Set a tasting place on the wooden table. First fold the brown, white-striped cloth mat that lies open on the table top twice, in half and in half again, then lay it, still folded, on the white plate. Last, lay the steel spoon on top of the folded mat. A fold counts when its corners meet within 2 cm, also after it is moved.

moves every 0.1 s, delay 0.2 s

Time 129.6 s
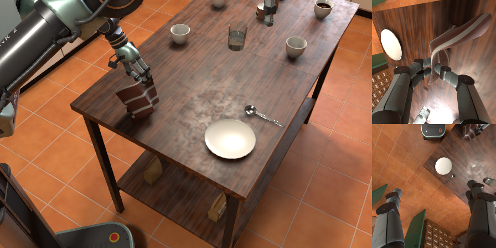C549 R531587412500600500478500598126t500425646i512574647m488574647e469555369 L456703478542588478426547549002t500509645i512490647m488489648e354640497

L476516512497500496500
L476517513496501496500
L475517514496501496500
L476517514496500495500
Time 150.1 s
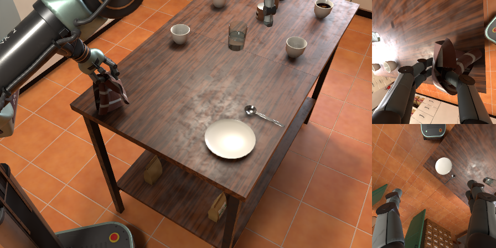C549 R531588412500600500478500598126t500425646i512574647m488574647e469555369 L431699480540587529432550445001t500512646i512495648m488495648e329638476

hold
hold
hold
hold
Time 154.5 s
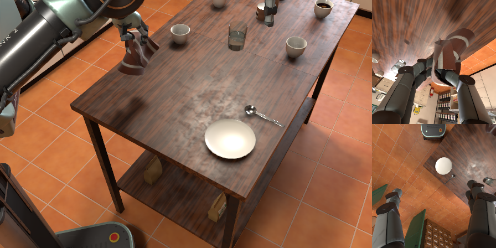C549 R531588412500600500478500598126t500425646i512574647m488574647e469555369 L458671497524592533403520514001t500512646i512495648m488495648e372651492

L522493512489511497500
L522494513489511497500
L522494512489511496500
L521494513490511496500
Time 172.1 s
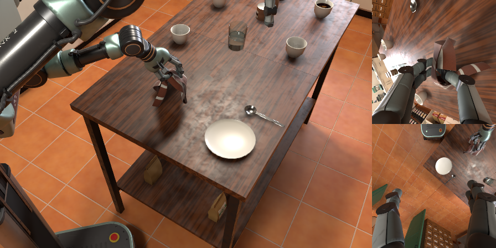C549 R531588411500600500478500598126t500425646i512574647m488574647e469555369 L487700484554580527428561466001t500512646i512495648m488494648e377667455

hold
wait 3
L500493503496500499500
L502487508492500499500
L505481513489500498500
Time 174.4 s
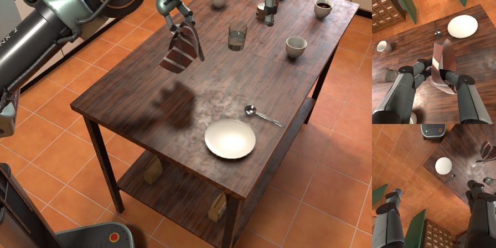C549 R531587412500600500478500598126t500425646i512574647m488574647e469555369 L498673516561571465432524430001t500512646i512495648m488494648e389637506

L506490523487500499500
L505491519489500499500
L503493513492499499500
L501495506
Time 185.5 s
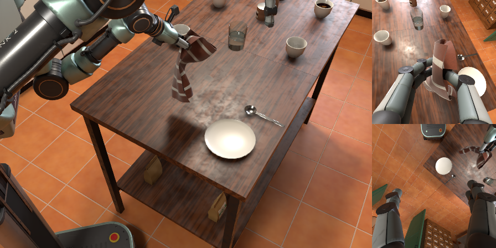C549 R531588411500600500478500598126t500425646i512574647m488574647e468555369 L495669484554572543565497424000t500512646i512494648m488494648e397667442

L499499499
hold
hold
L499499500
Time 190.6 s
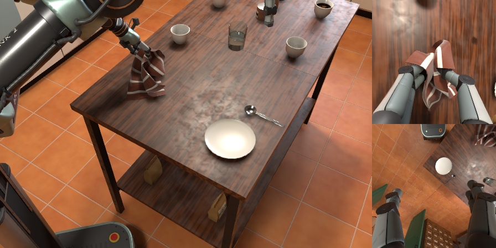C549 R531588412500600500478500598126t500425646i512574647m488574647e469555369 L454714528548587514577466446000t500512646i512494648m488494648e355628507

L486509512497499500500
L491505506
L496501501
hold
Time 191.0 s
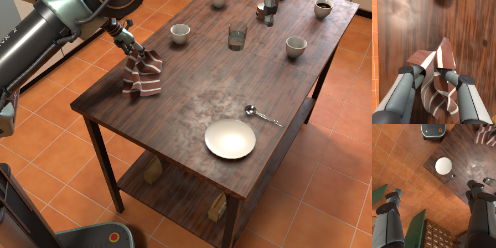C549 R531588412500600500478500598126t500425646i512574647m488574647e469555369 L447720534548587510578463450000t500512646i512494648m488494648e355626508

hold
hold
hold
L499498497
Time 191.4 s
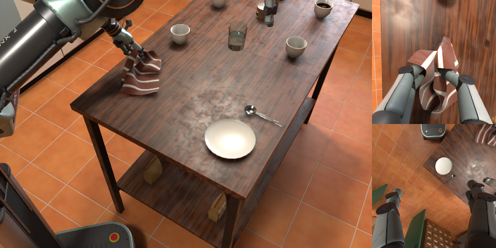C549 R531588412500600500478500598126t500425646i512574647m488574647e469555369 L447720535548587510578463450000t500512646i512494648m488494648e355626508

hold
hold
hold
hold
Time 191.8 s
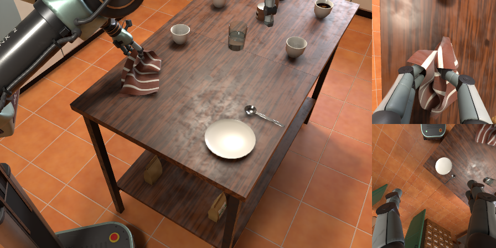C549 R531588412500600500478500598126t500425646i512574647m488574647e469555369 L447720534548587510578463450000t500512646i512494648m488494648e354626508

hold
L496502503499499500500
L492505507497499499500
L490507508497500499500
L489508509497500499500
L489509508497500499500
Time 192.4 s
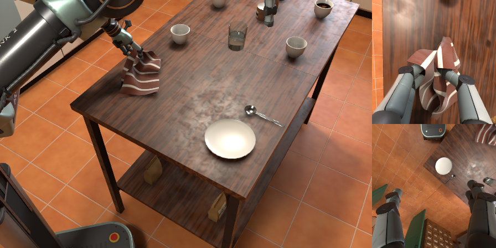C549 R531588412500600500478500598126t500425646i512574647m488574647e469555369 L445721536548587509579462451000t500512646i512494648m488494648e354626508

L489508508497500499500
L490507508497500499500
L491506508497500499500
L494504504
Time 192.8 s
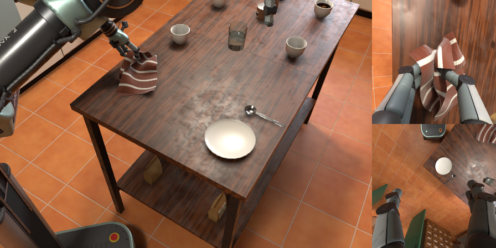C549 R531588412500600500478500598126t500425646i512574647m488574647e469555369 L441726540549587505578459453000t500512646i512494648m488494648e355628507

hold
hold
hold
hold
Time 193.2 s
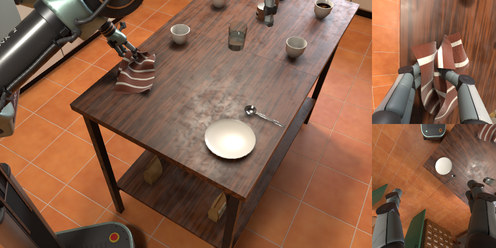C549 R531588412500600500478500598126t500425646i512574647m488574647e469555369 L439728542550587502578457454000t500512646i512494648m488494648e355630506

Lt500488494i500509495m500509495
Lt500512500i500484501m500484501
Lt500535501i500462501m500462501
Lt500542500i500456500m500457500
Lt500534499i500465499
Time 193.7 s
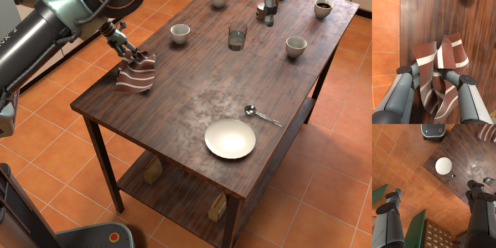C549 R531588412500600500478500598126t500425646i512574647m488574647e469555369 L439728542550587502578457454021t500521647i512483649m488483649e355630506

Lt500519497i500478497m500474498
Lt500508499i500487498m500469497
Li500489498m500469496
Lt500501500i500490498m500468495
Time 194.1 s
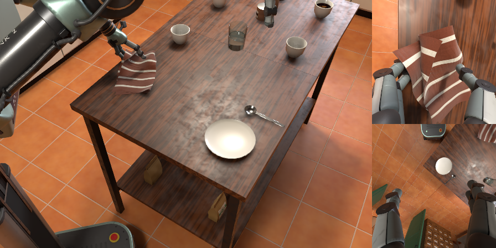C549 R531588411500600500478500598126t500425646i512574647m488574647e469555369 L440726542550587502578457454083t500556645i512450647m488461647e355629506

Lm500467494
Li500494499m500467494
Lm500467494
L495506501i500498500m500467494
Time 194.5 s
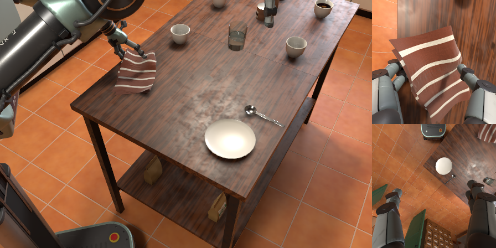C549 R531588411500600500478500598126t500425646i512574647m488574647e469555369 L440726542550587502578457454092t500557646i512442646m488453646e356629507

Li500499500m500466494
Li500501500m500466493
Li500503501m500465493
Li500504501m500464492
Lm500464492
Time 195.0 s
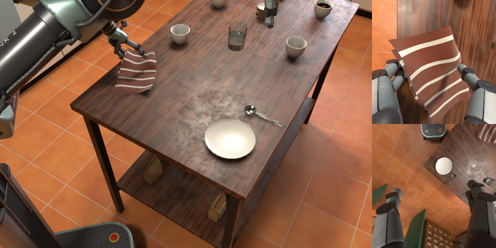C549 R531588411500600500478500598126t500425646i512574647m488574647e469555369 L440726542549587503578457454094t500556646i512440646m488450645e356629507

L493507502
L491507502
L491508502i500501500
L491508502
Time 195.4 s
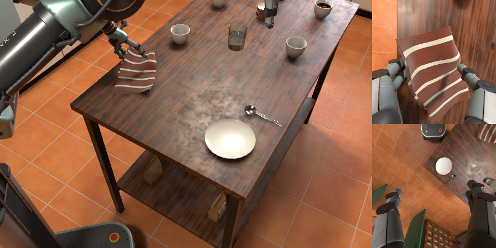C549 R531588410500600500478500598126t500425646i512574647m488574647e469555369 L440725542549587503578457454094t500556646i512443647m488447646e356629507

L489507503
L488506504
L486506504
L485505504
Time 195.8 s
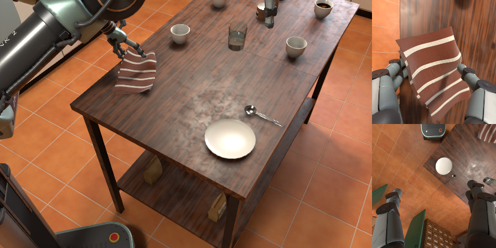C549 R531588411500600500478500598126t500425646i512574647m488574647e469555369 L439725542549587503578458454094t500556646i512444647m488446646e355627508

L484499505498500499500
L486490505496500499500m500485496
L490477504495501500500m500518505
L492472501495503503500m500526507
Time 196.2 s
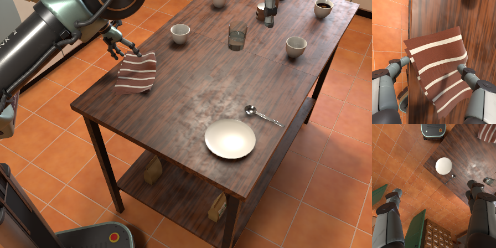C549 R531588411500600500478500598126t500425646i512574647m488574647e469555369 L434726544549587502578457455107t500556646i512444647m488420641e354624509

R499500494 L496475498494506505500m500523505
L501481496494509507500
L503486495495511508500
L504488496497513509500
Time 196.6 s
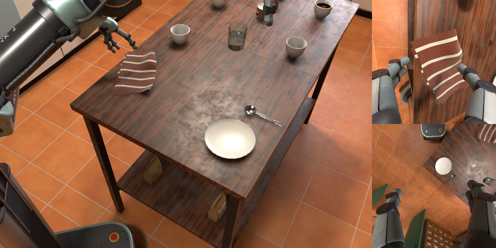C549 R531588411500600500478500598126t500425646i512574647m488574647e469555369 L431716546544589492578457454097t500557645i512444647m488441646e358608517

L504489495498513509500
L504489495500513509500
L504489493501513509500
R498500495 L505489492502513509500
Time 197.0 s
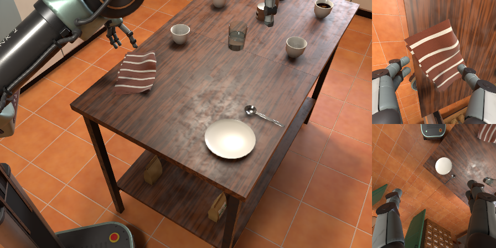C549 R531588412500600500478500598126t500425646i512574647m488574647e469555369 L433712544532593482574464443095t500557646i512444647m488444646e361612517

L506489492502513509500
L506490492502514508500
R497500498 L505491491502515506500
L504494489503516503500
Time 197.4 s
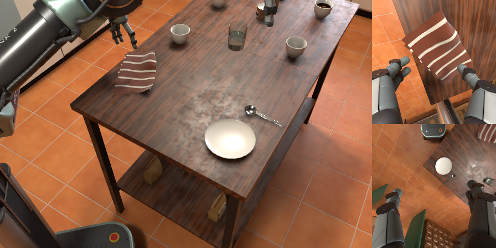C549 R531588411500600500478500598126t500425646i512574647m488574647e469554369 L435708542516597479566474430095t500557646i512444647m488444646e364618515

L504496487504517501500
L504497485504517500500
L504497484505517499500
L504497485505516498500
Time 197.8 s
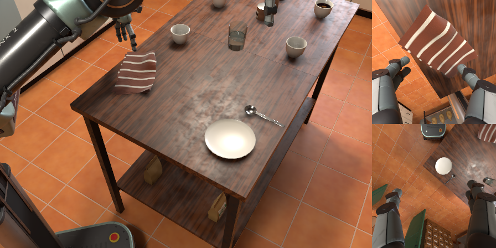C549 R531588412500600500478500598126t500425646i512574647m488574647e469554369 L437706538506598481550481415095t500557646i512444647m488444646e367622514

L504497485504517499500
L504498485504517499500
L504498485504517499500
L503498486504517499500
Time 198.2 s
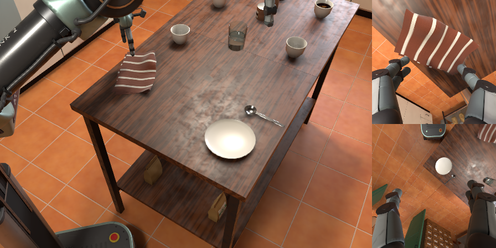C549 R531588412500600500478500598126t500425646i512574647m488574647e469555369 L439706533503599487528486405095t500557646i512444647m488444646e366623513

L504498485504517500500
L504498484504517500500
L504498485503517500500
L504498485503517500500
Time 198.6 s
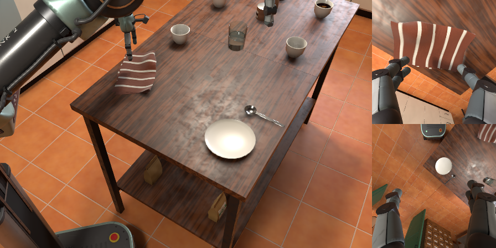C549 R531588412500600500478500598126t500425646i512574647m488574647e469555369 L441705527501600492503492400095t500557646i512444647m488444646e366626512

L504498485503517500500
L504498485503517499500
L503498487503515500500
L502498490502511500500
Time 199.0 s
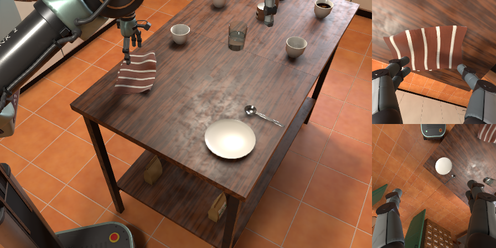C549 R531588412500600500478500598126t500425646i512574647m488574647e469555369 L443705521500600496479496402095t500557646i512444647m488444646e366631509

L501498493501507500500
hold
hold
hold
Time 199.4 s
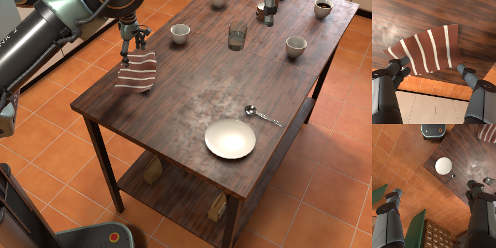C549 R531588412500600500478500598126t500425646i512574647m488574647e469555369 L445705518500600499462499407095t500557646i512444647m488444646e367634507

hold
L493503497500496500500t500497500i500505500m500505501
L486507496500492500500
L480511495501489500500t500497500m500505500
L476513495501486500500t500499500i500501500m500500499
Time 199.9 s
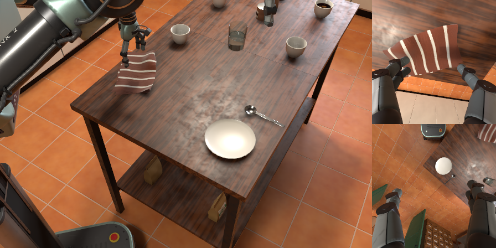C549 R531588412500600500478500598126t500425646i512574647m488574647e469555369 L444705517500600499464499407094t500556646i512445647m488445646e366634507

L474514495500485500500t500497500i500503500m500503500
L474515495500485500500t500499500i500501500m500501500
L475515494500485500500t500497500i500504500m500504500
L476515495501485500500t500499500i500499500m500499500
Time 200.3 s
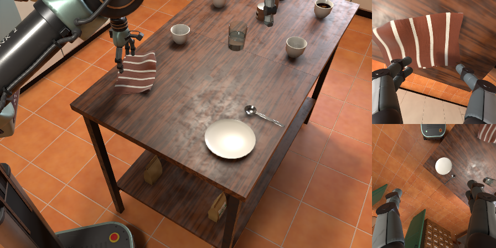C549 R531588412500600500478500598126t500425646i512574647m488574647e469555369 L435711516500600500481500402088t500554646i512449647m488448646e360628509

L477517495501486500500i500499500m500499500
L481519496500489500500
L487520497500493500500
L493520497500496500500
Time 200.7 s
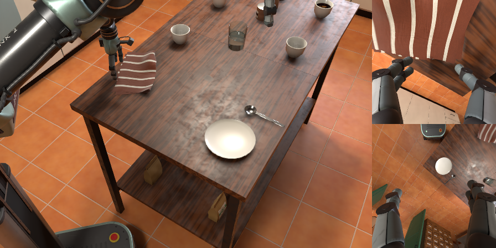C549 R531588412500600500478500598126t500425646i512574647m488574647e469555369 L425719514500600501505501400085t500552645i512450647m488450646e354625508

L497517498
L499514499
L500508499
hold
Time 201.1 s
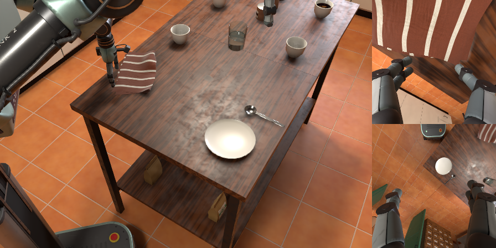C549 R531588412500600500478500598126t500425646i512574647m488574647e469555369 L422727513500600500510500400085t500552645i512449647m488449646e352632503

hold
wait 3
L499499500
hold
hold
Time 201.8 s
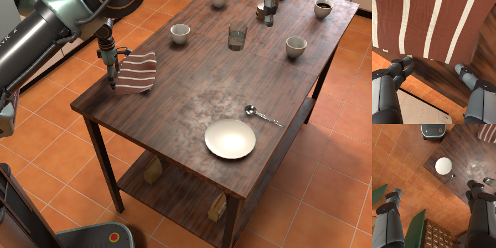C549 R531588412500600500478500598126t500425646i512574647m488574647e469555369 L422729514500600500510500400085t500552645i512449647m488449646e352635501

L499498499
hold
L499499498i500501500m500501500
L499503498500501500500
L499506497500502500500
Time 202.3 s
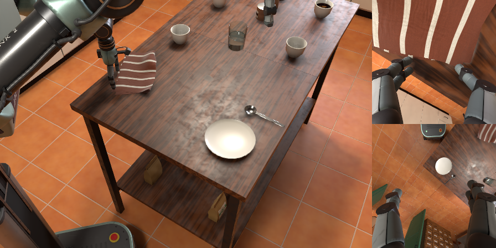C549 R531588412500600500478500598126t500425646i512574647m488574647e469555369 L422729514500600500510500400085t500552645i512449647m488449646e352635501

L499506498
L499504498
hold
L499502499
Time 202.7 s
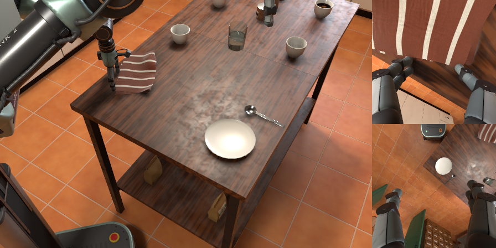C549 R531588412500600500478500598126t500425646i512574647m488574647e469555369 L422731513500600500508500400085t500552645i512450646m488450646e353637499

hold
hold
L499502498t500510500i500492500m500491500
L499502497t500513500i500488500m500490500
L499502496t500514499i500487500
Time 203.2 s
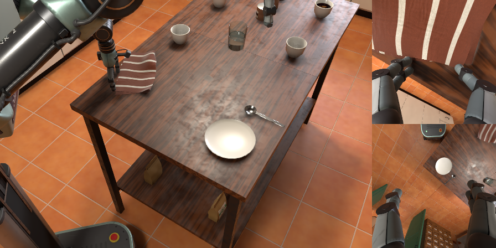C549 R531588411500600500478500598126t500425646i512574647m488574647e469555369 L422731513500600500508500400085t500551645i512449646m488450646e353637499

L499502496t500511499i500488500
L498502496500500500500t500508499i500489499
L498502497i500491499
L498502497t500502499
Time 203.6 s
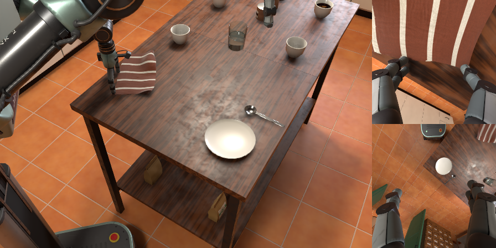C549 R531588411500600500478500598126t500425646i512574647m488574647e469555369 L423731511500600501508501400108t500565645i512439647m488440647e352638498

hold
L498502498t500500499i500496499
Lt500495501i500500501m500502500
Lt500490502i500505501m500505501
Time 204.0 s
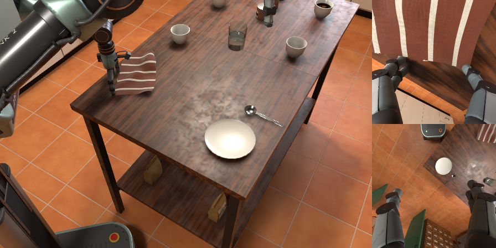C549 R531588411500600500478500598126t500425646i512574647m488574647e469555369 L423732511500600501507501400110t500566644i512436647m488440647e352638498

Lt500488502i500507501m500506501
Lt500489502i500508501m500506501
hold
Lt500495501i500505501m500503500
